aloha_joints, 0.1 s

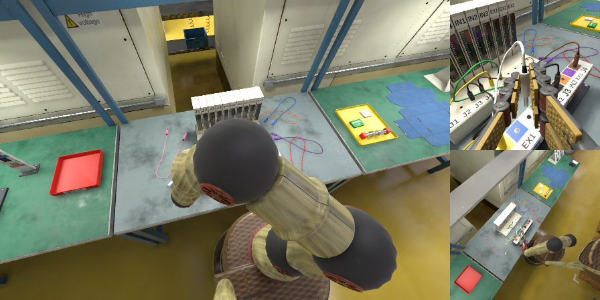R joints -50 -6 57 112 -76 73 -19, 425 68 233, 62 -71 -34, -75 -66 0, 12. Torso joints 246. Base. Camera 39 177 922, 50 -12 -85, -23 -97 0
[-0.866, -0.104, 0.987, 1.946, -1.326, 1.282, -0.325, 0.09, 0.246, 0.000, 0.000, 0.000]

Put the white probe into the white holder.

[-0.901, 0.066, 1.118, 1.832, -1.408, 1.417, -0.125, 0.06, 0.246, 0.000, 0.000, 0.000]
